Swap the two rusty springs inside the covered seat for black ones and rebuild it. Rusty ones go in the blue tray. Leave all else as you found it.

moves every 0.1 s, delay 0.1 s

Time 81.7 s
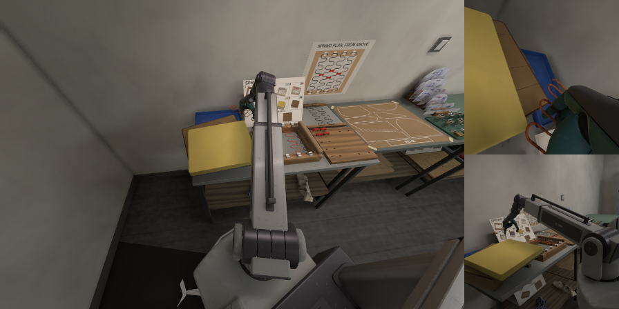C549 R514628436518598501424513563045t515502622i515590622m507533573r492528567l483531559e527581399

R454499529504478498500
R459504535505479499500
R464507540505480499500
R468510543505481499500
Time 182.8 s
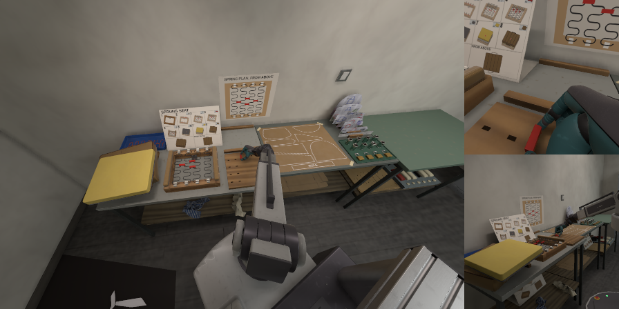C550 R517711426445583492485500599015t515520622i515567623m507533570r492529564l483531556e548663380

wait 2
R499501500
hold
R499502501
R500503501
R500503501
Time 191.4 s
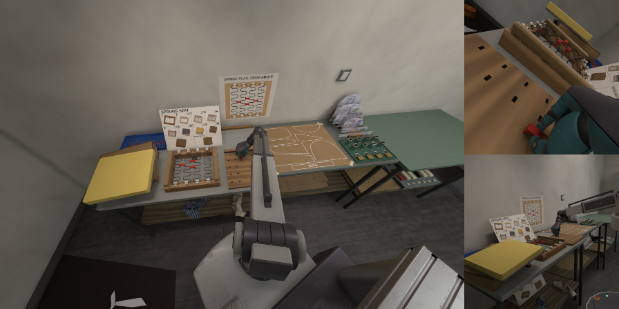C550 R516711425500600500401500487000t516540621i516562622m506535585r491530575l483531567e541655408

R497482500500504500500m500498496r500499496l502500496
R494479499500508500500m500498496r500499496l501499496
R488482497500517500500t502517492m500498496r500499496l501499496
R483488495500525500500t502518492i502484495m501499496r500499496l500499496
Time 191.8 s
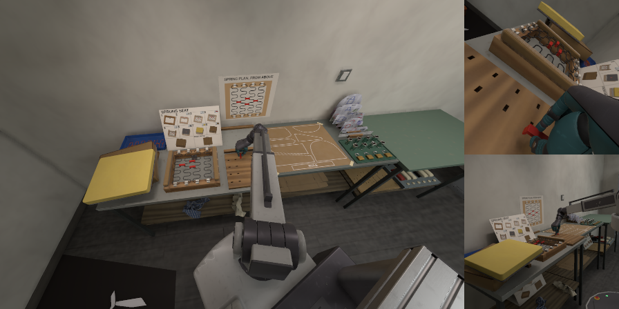C550 R514705424500600500400500496000t515539622i517561622m506534582r491529572l484530562e541650406

R479491494500532500500m501499496r500499496
R477491494500535500500m501499496r500499496l500501498
R476490493501537500500m500499496r500500496
R475490493501538500500m500499496r500500496l500501499
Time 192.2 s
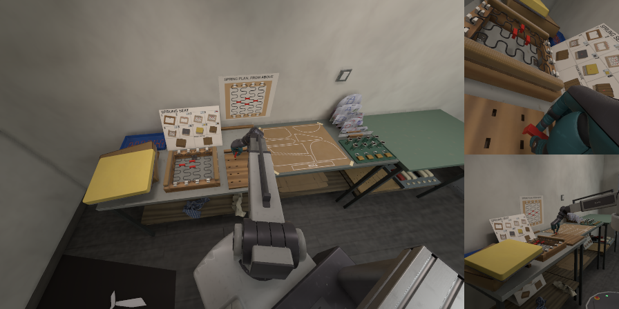C550 R504700421500600499412501547000t515540622i516561622m507534578r492528567l483530558e531644388

R475490493501538500500m500499496
R476490493501537500500m500499496r500500497
R475490493501537500500m500499496
R474490493500537500500t503518492m500499496r500501497
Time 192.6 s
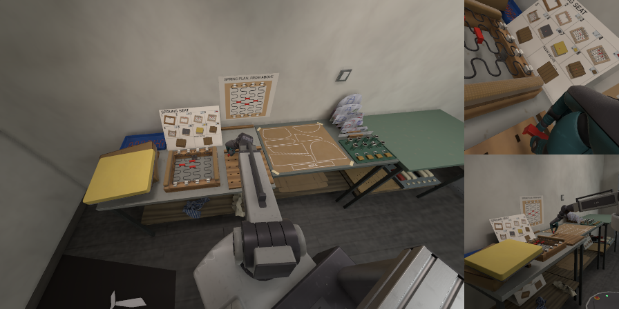C550 R495696418500600499448501586000t515540622i516561622m507533574r492528565l483531557e516640372

R471491493500533500500
R465492492501527499500
R457495490501517499500
R451498486
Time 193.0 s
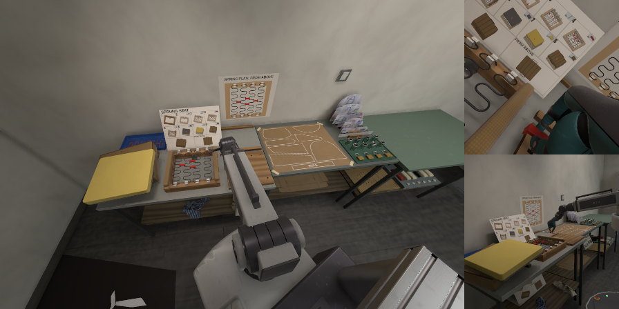C550 R483692415500600500483500599000t515540621i516562622m507532571r492529564l483531556e502638366

R448501484
R448502485
R454505487
R462508490
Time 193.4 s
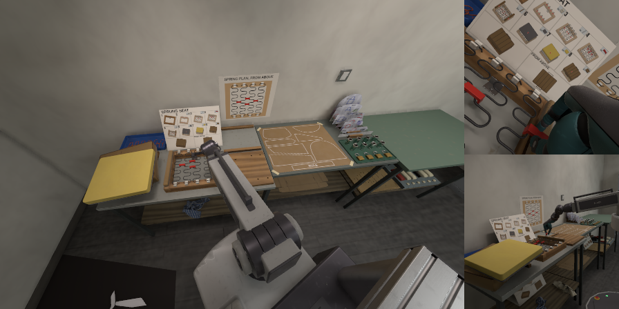C550 R460693407500600500486500599000t515540621i516562622m507532571r492529564l483531556e480638359

R473508493
R484505496
R492503498
hold
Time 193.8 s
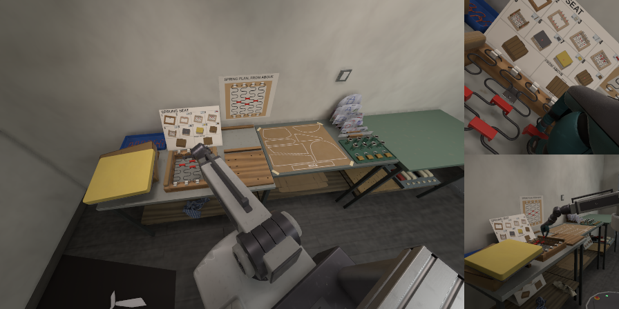C550 R452695405500600500486500599000t515540622i516562622m507532571r492529564l483531556e474640358

hold
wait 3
R501500502
hold
hold
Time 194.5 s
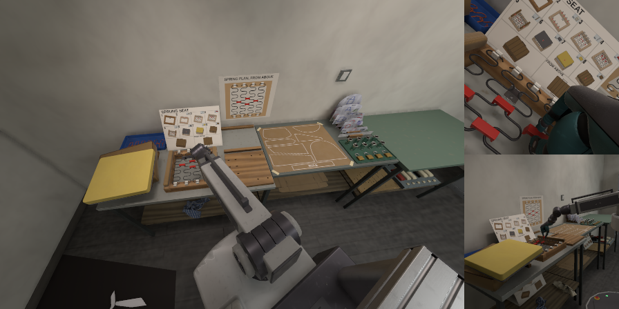C550 R452695405500600500485500599000t515540622i516562622m507532571r492529564l483531556e473640358

hold
R499504500
R498508500500501500500
R497509500
R498508500
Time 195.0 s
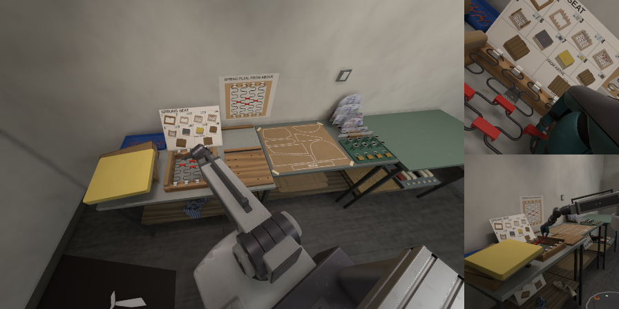C550 R451697405500600500486500599000t515540622i516562622m507532571r492529564l483531556e472642358

R499507500
R500506501
R500506501
R500506501
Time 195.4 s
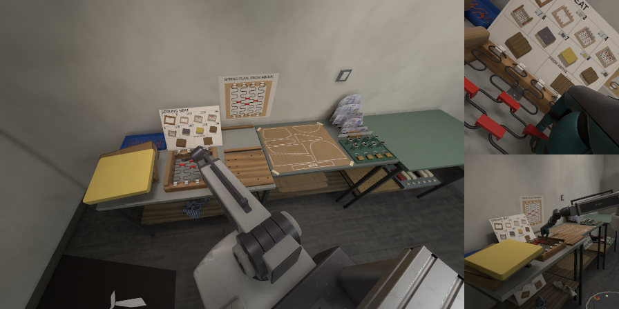C550 R451700405500600500486500599000t515540622i516562622m507532571r492529564l483531556e472644358

R500505501
R500504501t504517492m500501499
hold
hold
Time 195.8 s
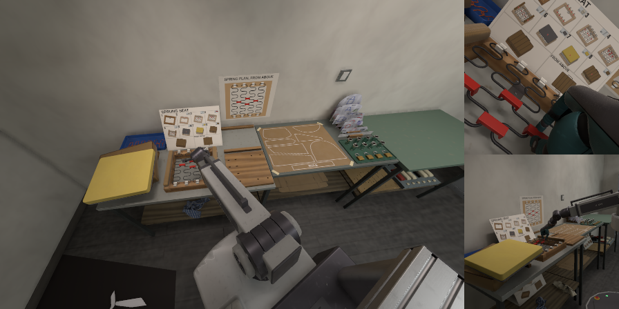C550 R451702405500600500486500599000t516540621i516562622m507532571r492529564l483531556e472646358

hold
R500501501t501509497i501492498r500500499
Rt499500500i500499500r500500501l501500500
Rt500499500i500501500r499500500l500500499
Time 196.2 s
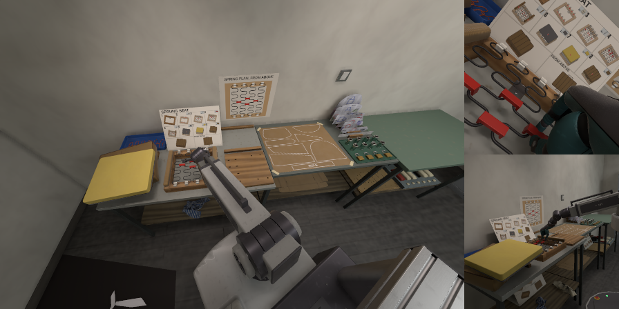C550 R450702405500600500486500599000t516540622i516562622m507533570r492529564l483531557e472646358

Rr500500499l499500500
Rt500499500r500500499l500500501
Ri500501500l500500501
Rt500495499i499505500m500500501r500500501l501500501
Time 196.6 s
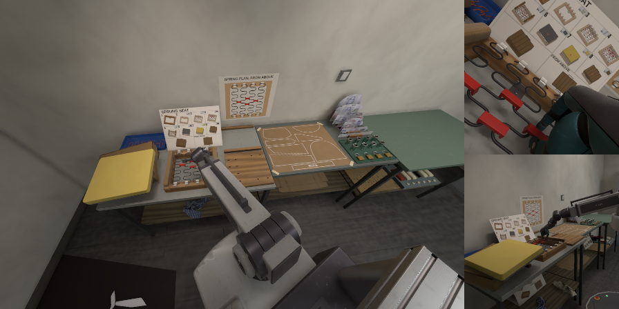C550 R450702405500600500486500599000t516538622i516564622m507533570r492529564l482531556e472646358

Rt500490499i499506500m500500503r500501507l500500505
Rt499491500m500500508r500501506l500500509
Rt499495501i499501500m499502512l500500506
Ri500499500r499501503l500500506
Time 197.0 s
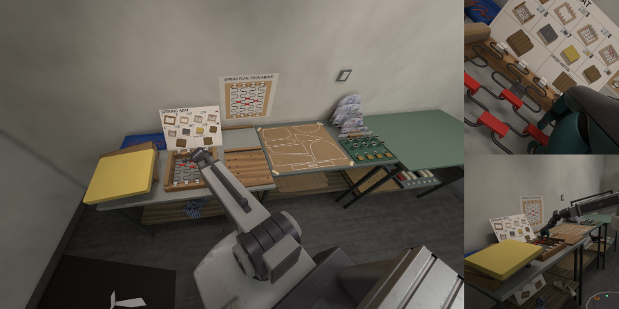C550 R450702405500600500486500599007t515529621i515569623m507533576r492530570l482531563e472646358

Ri500498500r499501503l500500505
Ri500498500m500501503r500501503
Rm500501503r500501503l500501502
Rm500501503r500501503l501501502
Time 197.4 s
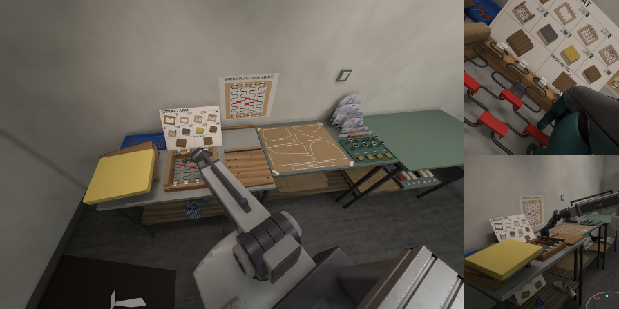C550 R450702405500600500486500599007t515529622i515567623m506535584r492531575l482530567e472646358

Rm500501502l501501502
Rr500500502l500501502
R500498500l500501502
R500492500
R500485501
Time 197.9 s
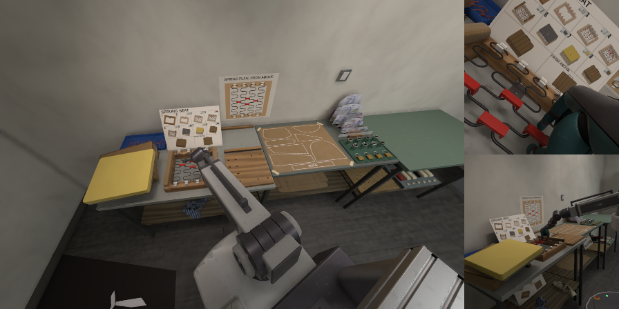C550 R450702404500600500486500599008t515529622i515567623m506536586r492532578l482532570e472645358

R500478501
R501470501
R501460501
R500453501
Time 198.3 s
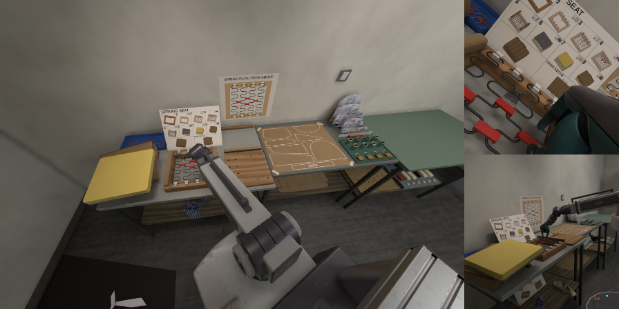C550 R451691404500600500486500599008t515529622i515567623m506536586r492532579l482532570e472635357

R500450501
R500449501
R500449501
R500451501
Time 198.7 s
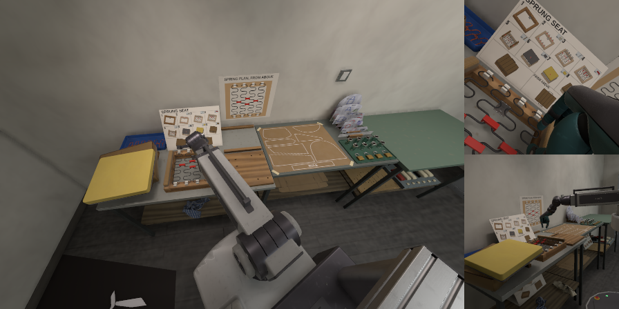C550 R451670404500600500486500599008t515529622i515567623m506536586r492532579l482532570e473618357

R500455501
R500464501
R500476501
R500487501
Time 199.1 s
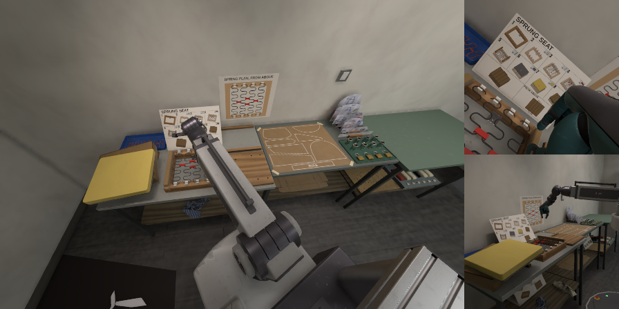C550 R451654404500600500486500599008t515529622i515567623m506536586r492532579l482532570e472607357

hold
hold
hold
hold
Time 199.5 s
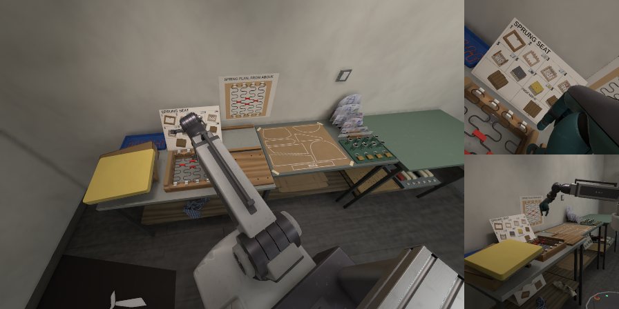C550 R451650404500600500486500599008t515529622i515567623m506536586r492532579l482532570e472604357

hold
B499503500
B498507500
B497512500
B496518500
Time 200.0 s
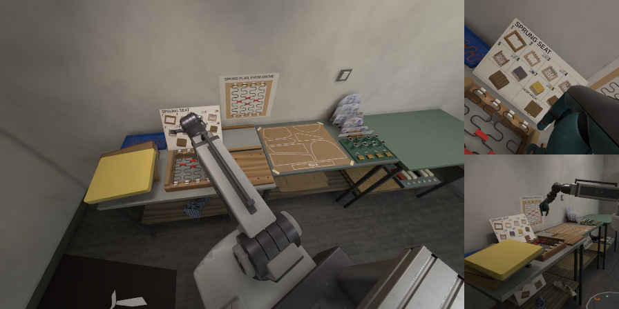C550 R449650403500600500486500599008t515529622i515567623m506536586r492532579l482532570e471604356

B495524500
B493528500
B492533500
B491538500
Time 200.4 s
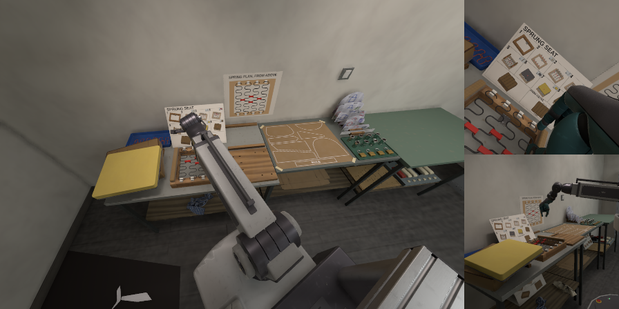C549 R450649402500600500486500599008t515529622i515567623m506536586r492532579l482532570e473603356

B490542501
B488545501
B487549500
B487553500
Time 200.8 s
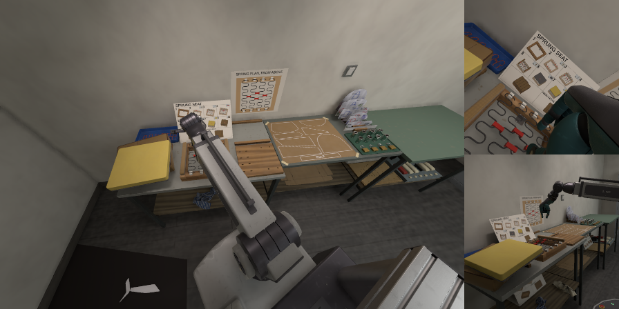C549 R447648398500600500487500599008t515529622i515567623m506536586r492532579l482532570e469602350

B487556500
B486558500
R500500501 B485559500
B485561501
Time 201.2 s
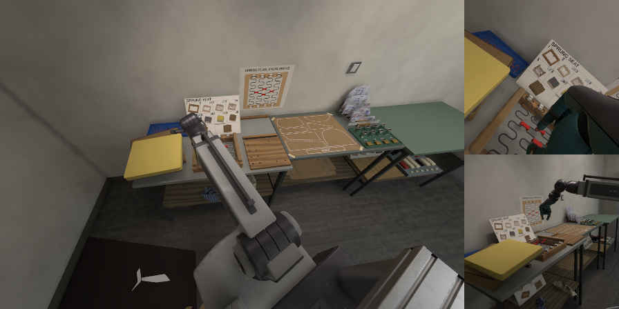C550 R444655398500600500487500599008t515529622i515567623m506536586r492532579l482532570e465609351

B485562501
B485563500
B485563500
B485562500
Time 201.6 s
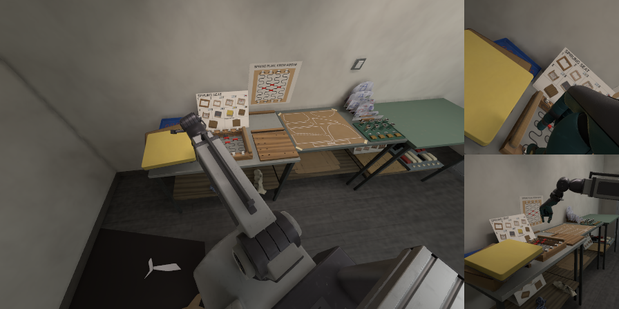C549 R446648406500600500487500599008t515529622i515567623m506536586r492532579l482532570e470601361

B485560501
B485559501
B486558500
B487555500
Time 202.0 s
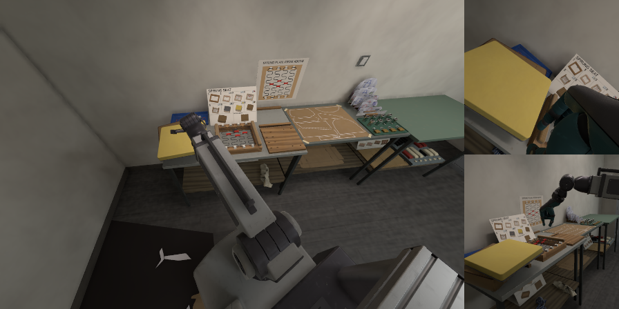C550 R446649398500600500487500599008t515529622i515567623m506536586r492532579l482532570e468603351

B487552500
B488548500
B489545500
B490542501
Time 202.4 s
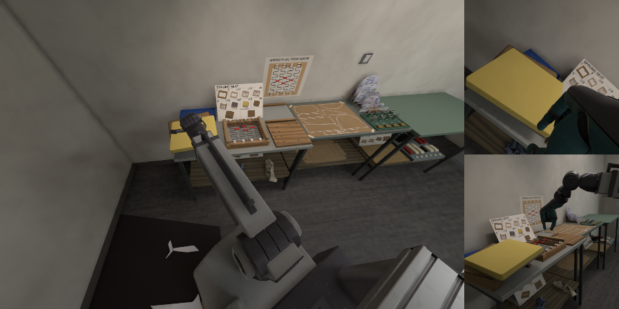C549 R447651402500600500487500599008t515529622i515567623m506536586r492532579l482532570e469605355

B491537501
B492532500
B493527500
B494523500
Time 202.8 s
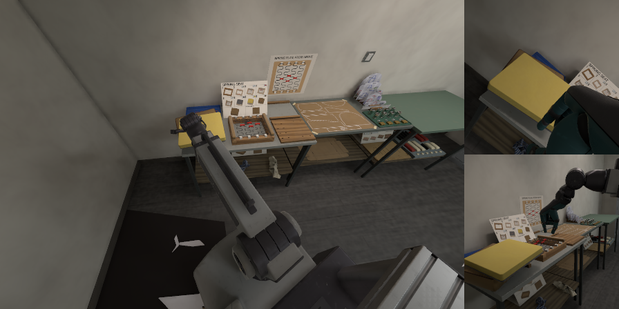C550 R452646402500600500487500599008t515529622i515567623m506536586r492532579l482532570e475600356

B496518500
B497512500
B498506500
hold
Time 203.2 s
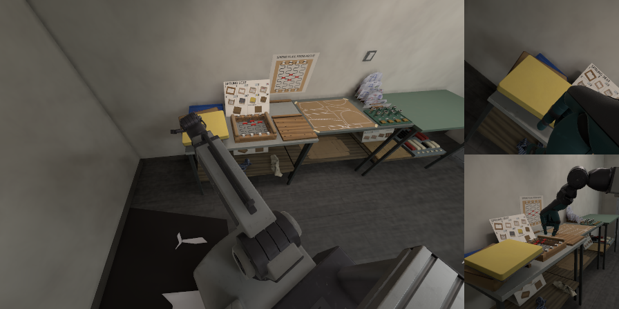C549 R450648405500600500487500599008t515529622i515567623m506536586r492532579l482532570e472602358

hold
hold
hold
hold
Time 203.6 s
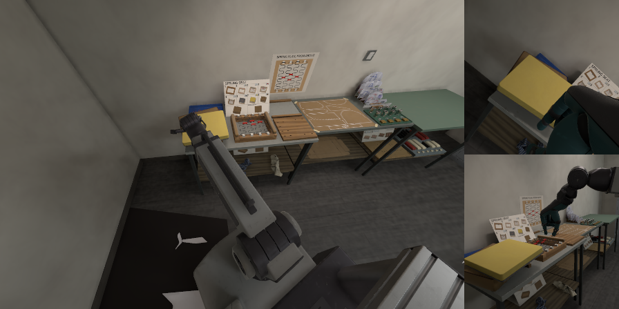C549 R450648405500600500487500599008t515529622i515567623m506536586r492532579l482532570e472602358

hold
R500502501
R500506501e500506500
R500512501e500512500
R500517501e500518500
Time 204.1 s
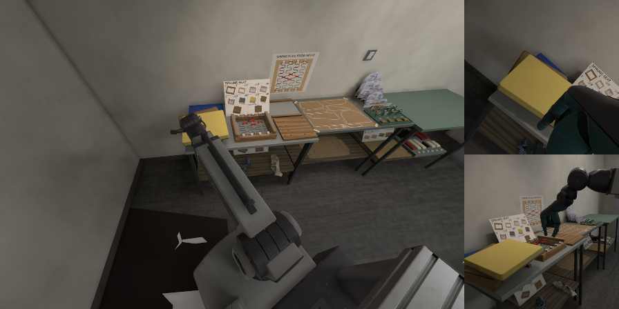C549 R450650405500600500487500599008t515529622i515567623m506536586r492532579l482532570e472604358

R500522501e500522500
R500528501e500527500
R501529501e500528500
R501527501e500526500
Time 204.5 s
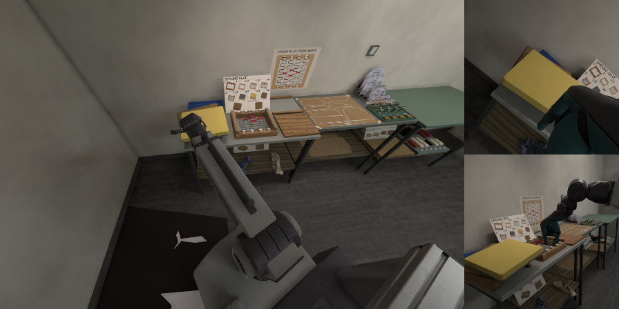C549 R448652400500600500487500599008t515529622i515567623m506536586r492532579l482532570e470605353

R500520501e500520500
R500518501e500519500
R500522501e500522500
R500524501e500523500
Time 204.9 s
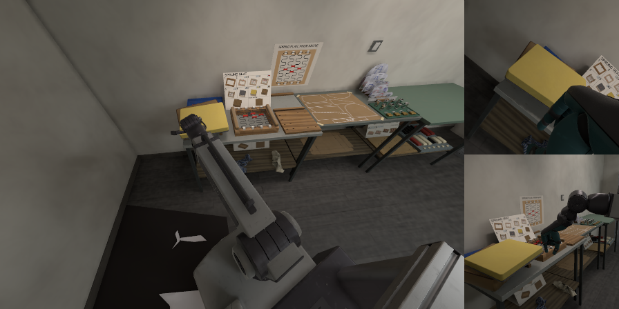C550 R447657401500600500487500599008t515529622i515567623m506536586r492532579l482532570e469610354

R500519501e500519500
R500519501e500519500
R500519501e500520500
R500522501e500522500
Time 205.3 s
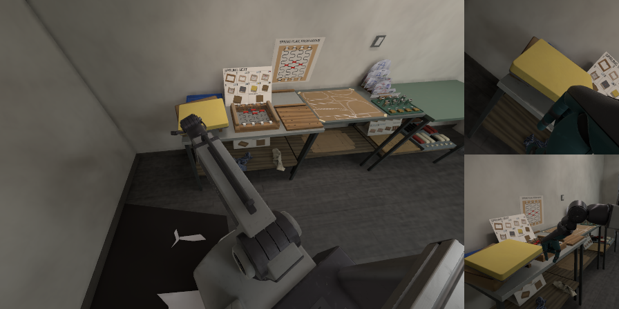C550 R450653404500600500487500599008t515529622i515567623m506536586r492532579l482532570e471606357

R500523501e500523500
R500524501e500523500
R500519501e500519500
R501515501e500516500
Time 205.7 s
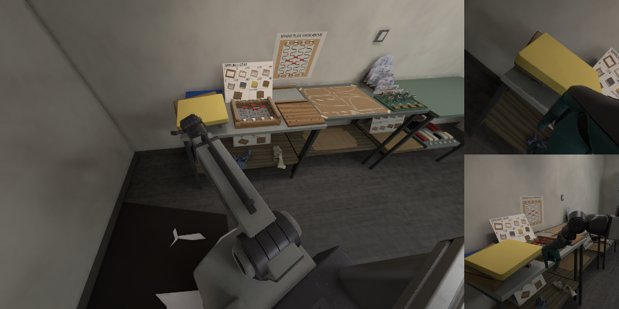C549 R448651403500600500487500599008t515529622i515567623m506536586r492532579l482532570e470605356

R501511501e500512500
hold
hold
hold
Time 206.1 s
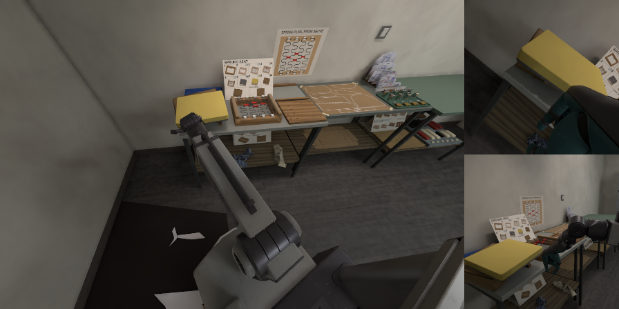C550 R450651402500600500486500599008t515529622i515567623m506536586r492532579l482532570e472605355

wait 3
Rt500496501i500506501m500502505
Rt500484502i502518500m499514520
Rt500471501i504528498m499536533
Rt500470499i508529496m500556530
